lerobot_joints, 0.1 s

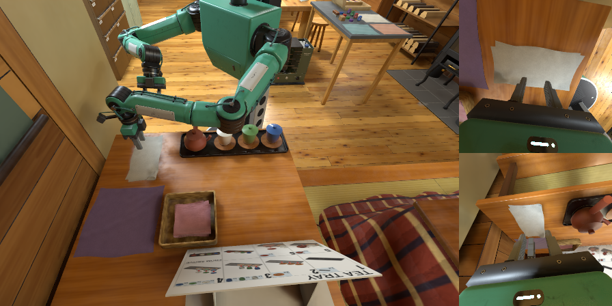R joints 70 35 -74 121 -123 75 31, 547 -27 152, 41 39 -82, -77 63 -9, 41. L joints 78 19 -78 75 77 -95 12, 683 79 95, -1 1 -100, -67 -75 0, 38. Torso joints 530. Base. Camera 837 745 725, -46 -45 -76, -72 69 2
{"right_j1.pos": 70.4, "right_j2.pos": 35.3, "right_j3.pos": -73.8, "right_j4.pos": 121.3, "right_j5.pos": -123.3, "right_j6.pos": 74.7, "right_j7.pos": 30.6, "right_grip.pos": 37, "left_j1.pos": 77.8, "left_j2.pos": 19.3, "left_j3.pos": -78.1, "left_j4.pos": 74.7, "left_j5.pos": 76.9, "left_j6.pos": -94.9, "left_j7.pos": 12.0, "left_grip.pos": 35, "t1.pos": 529.9, "forward.pos": 0.0, "left.pos": 0.0, "turn_left.pos": 0.0}

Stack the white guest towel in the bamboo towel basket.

{"right_j1.pos": 70.4, "right_j2.pos": 35.3, "right_j3.pos": -73.8, "right_j4.pos": 121.3, "right_j5.pos": -123.3, "right_j6.pos": 74.7, "right_j7.pos": 30.6, "right_grip.pos": 37, "left_j1.pos": 77.5, "left_j2.pos": 19.4, "left_j3.pos": -77.9, "left_j4.pos": 75.2, "left_j5.pos": 76.4, "left_j6.pos": -94.6, "left_j7.pos": 13.9, "left_grip.pos": 35, "t1.pos": 529.9, "forward.pos": 0.0, "left.pos": 0.0, "turn_left.pos": 0.0}
